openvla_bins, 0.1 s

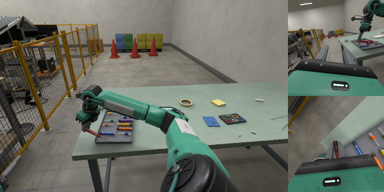R -293 162 771, -33 81 49, 44 -33 84, 15. L -478 217 541, 6 -54 84, 94 32 13, 50. Camera 598, 0 -89 -46

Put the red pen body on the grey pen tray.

139 131 133 131 115 115 0 128 128 128 128 128 128 116
